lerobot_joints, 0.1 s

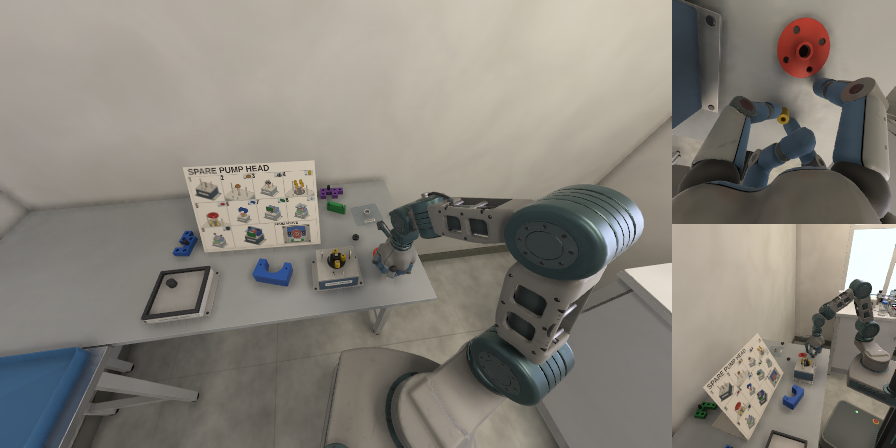R joints 49 -88 14 124 0 42 137, 416 78 883, 0 0 -100, -14 -99 0, 11, tips 0 -18 157, 62 0 158, 0 12 157, 24 0 98. Torso joints 574. Base. Head 12 49. Camera 17 179 1544, 65 13 -75, 20 -98 0
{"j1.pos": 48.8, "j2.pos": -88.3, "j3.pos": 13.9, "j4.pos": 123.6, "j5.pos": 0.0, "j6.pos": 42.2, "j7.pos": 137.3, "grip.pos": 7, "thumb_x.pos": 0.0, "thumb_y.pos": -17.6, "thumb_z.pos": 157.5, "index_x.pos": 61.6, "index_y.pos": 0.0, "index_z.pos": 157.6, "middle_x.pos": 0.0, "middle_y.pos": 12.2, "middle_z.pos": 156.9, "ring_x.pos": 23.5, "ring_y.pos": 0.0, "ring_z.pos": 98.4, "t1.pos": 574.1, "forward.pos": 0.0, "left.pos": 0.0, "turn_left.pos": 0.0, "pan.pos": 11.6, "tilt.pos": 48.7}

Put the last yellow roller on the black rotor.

{"j1.pos": 48.8, "j2.pos": -88.3, "j3.pos": 13.9, "j4.pos": 123.6, "j5.pos": 0.0, "j6.pos": 42.2, "j7.pos": 137.3, "grip.pos": 0, "thumb_x.pos": 0.0, "thumb_y.pos": -9.8, "thumb_z.pos": 153.7, "index_x.pos": 61.9, "index_y.pos": 0.0, "index_z.pos": 157.6, "middle_x.pos": 0.0, "middle_y.pos": 6.6, "middle_z.pos": 154.3, "ring_x.pos": 23.4, "ring_y.pos": 0.0, "ring_z.pos": 98.9, "t1.pos": 574.2, "forward.pos": 0.0, "left.pos": 0.0, "turn_left.pos": 0.0, "pan.pos": 11.5, "tilt.pos": 48.7}
